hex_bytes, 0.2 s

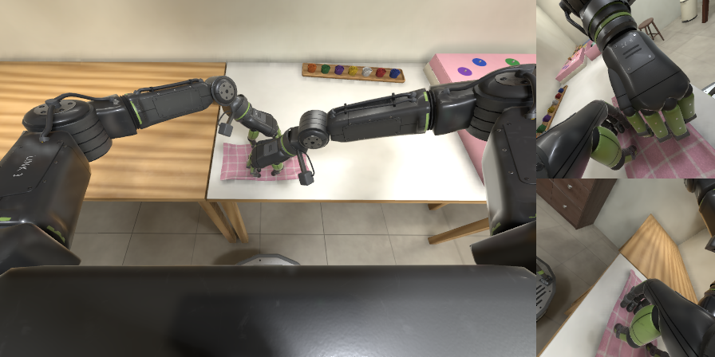R -6 551 311, 0 99 11, -100 0 0, 28, tips 15 25 124, 21 68 126, 4 68 125, -12 69 122, -27 70 110. L -11 549 399, 0 100 -6, -100 0 0, 29, tips 15 -25 124, 21 -69 125, 4 -69 125, -13 -70 122, -28 -71 109. Base. Head 0 62. Camera 568, 0 88 47, 100 0 0

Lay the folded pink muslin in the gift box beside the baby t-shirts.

8047FF828800800800B338008008008008008008008008008008008008008008007FE80082A800800800B1F800800800800800800800800800800800800800800800800800800800800
